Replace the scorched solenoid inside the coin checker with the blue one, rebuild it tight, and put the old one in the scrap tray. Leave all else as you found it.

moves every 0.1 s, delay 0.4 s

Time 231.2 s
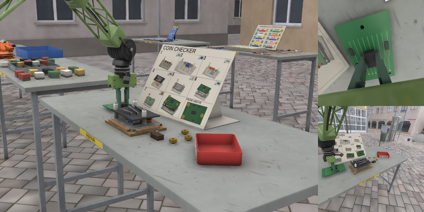C513 R463591632500600500414500448023e403457559

R512478456
R513483454
R514487453
R514491453
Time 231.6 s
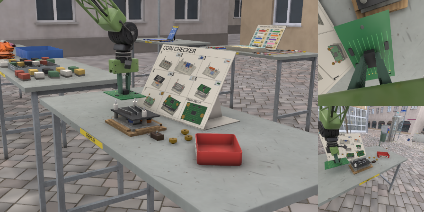C513 R466575620500600500414500448023e402445547

R513496452
R513500453
R513506458
R510510464
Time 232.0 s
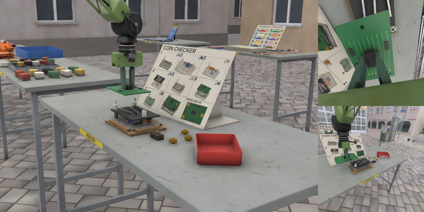C513 R472569600500600500414500448023e403437534

R507513477
R503512488
R501508496
R501503499
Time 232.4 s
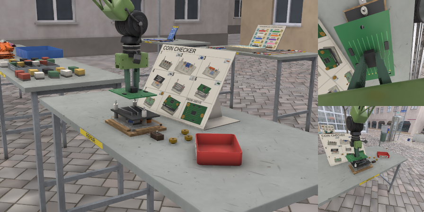C513 R477570581500600500414500448023e407434525

hold
R500500500
hold
R500501500
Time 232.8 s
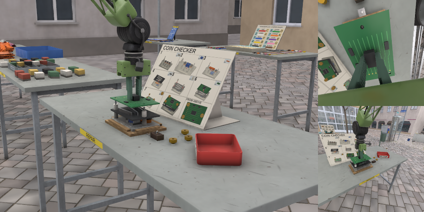C513 R478574576500600500414500448023e408435524

R500504500
R500507500500499500500
R500508500
R500508500
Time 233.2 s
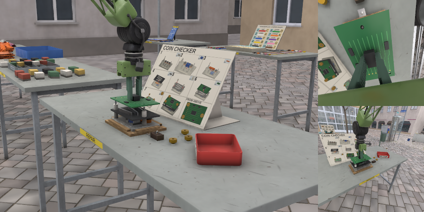C513 R478574576500600500414500448023e408435524

R500506500
R500504500
R500503500
R500502500
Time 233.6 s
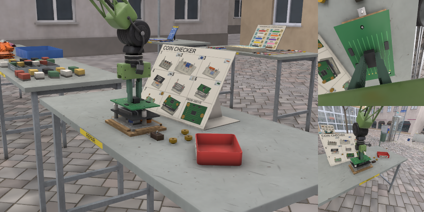C513 R478577576500600500415500447023e410436525

hold
hold
R500501500500500500511
hold
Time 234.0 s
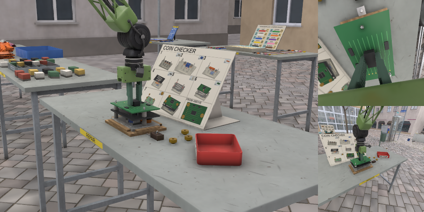C513 R478579576500600500415500447023e410437525

hold
hold
R500497500
R500494500
R500489500
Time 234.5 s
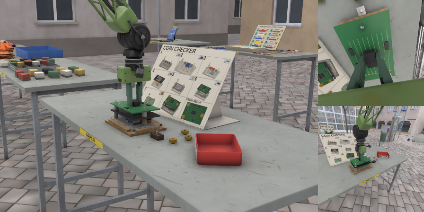C513 R478579576500600500415500447034e410437526

R500484500
R507483496500498500500
R521486489500494500500
R536494482500488500503
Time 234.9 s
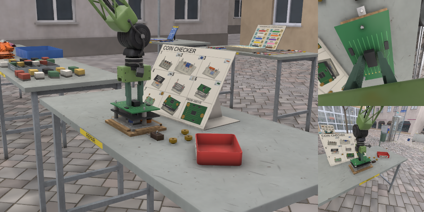C513 R478577576500600500415500447034e409436525

R543504478500483500500
R547512476500480500500
R547517476500479500500
R546520476500479499500
